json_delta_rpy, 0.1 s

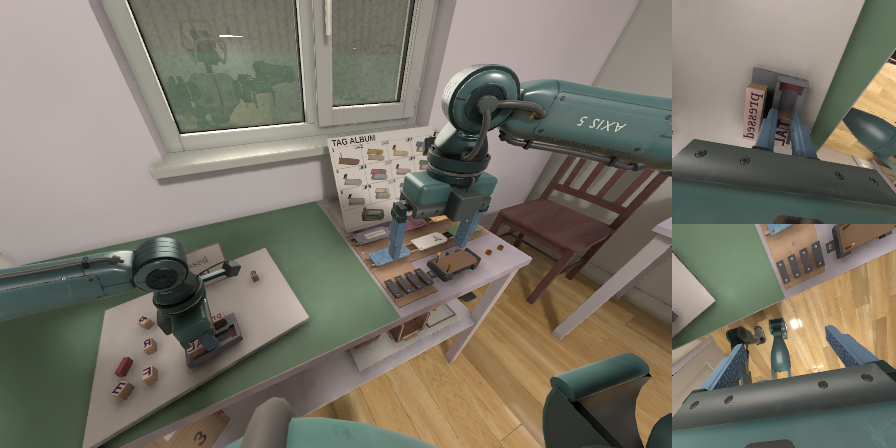R 346 -231 251, 0 0 -100, 0 -100 0, 110. L 394 171 47, 0 0 -100, -94 -35 0, 19. Base. Camera 114 -20 494, 78 -19 -59, -23 -97 0

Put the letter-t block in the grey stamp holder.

{"left": {"grip": 0.31}}
